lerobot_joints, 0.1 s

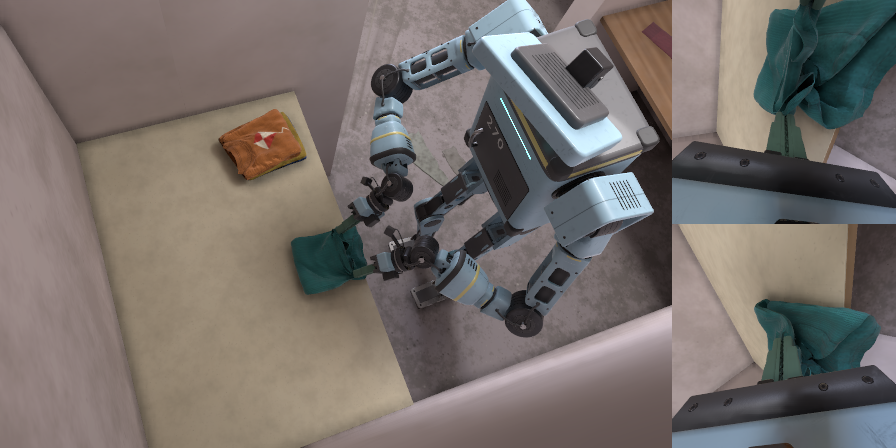R joints 55 19 -84 98 -1 -70 -5, 492 -10 79, 76 15 -63, -64 1 -77, 2. L joints 28 28 -49 108 -3 -62 -34, 489 129 79, 76 -13 -63, -64 0 -77, 2. Torso joints 511. Base. Camera 862 498 1670, -21 -31 -93, -94 32 11
{"right_j1.pos": 55.2, "right_j2.pos": 19.3, "right_j3.pos": -84.0, "right_j4.pos": 97.5, "right_j5.pos": -1.4, "right_j6.pos": -69.5, "right_j7.pos": -5.1, "right_grip.pos": 2, "left_j1.pos": 28.4, "left_j2.pos": 28.4, "left_j3.pos": -49.5, "left_j4.pos": 108.2, "left_j5.pos": -3.3, "left_j6.pos": -61.6, "left_j7.pos": -34.3, "left_grip.pos": 2, "t1.pos": 511.0, "forward.pos": 0.0, "left.pos": 0.0, "turn_left.pos": 0.0}

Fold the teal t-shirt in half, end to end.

{"right_j1.pos": 52.4, "right_j2.pos": 19.6, "right_j3.pos": -85.3, "right_j4.pos": 98.8, "right_j5.pos": -6.0, "right_j6.pos": -70.4, "right_j7.pos": -3.1, "right_grip.pos": 1, "left_j1.pos": 24.8, "left_j2.pos": 29.0, "left_j3.pos": -50.0, "left_j4.pos": 109.6, "left_j5.pos": -7.6, "left_j6.pos": -60.2, "left_j7.pos": -32.3, "left_grip.pos": 1, "t1.pos": 511.0, "forward.pos": 0.0, "left.pos": 0.1, "turn_left.pos": 0.0}
